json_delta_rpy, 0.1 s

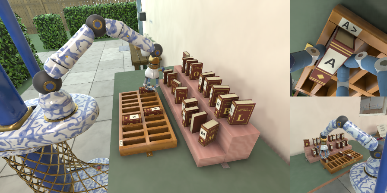R 546 190 935, -18 9 -98, -1 -100 -9, 23, tips 0 -28 147, 8 13 141, -8 13 142. Base. Camera 430 -666 1430, 8 83 -55, 99 -14 -7

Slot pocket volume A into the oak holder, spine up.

{"arm": {"position": {"x": 0.0, "y": -0.5, "z": -1.7}, "grip": 0.25, "thumb": {"thumb_x": 0.0, "thumb_y": -4.0, "thumb_z": 2.0}, "index": {"index_x": 5.1, "index_y": 3.1, "index_z": 2.1}, "middle": {"middle_x": -5.2, "middle_y": 3.1, "middle_z": 2.1}}}
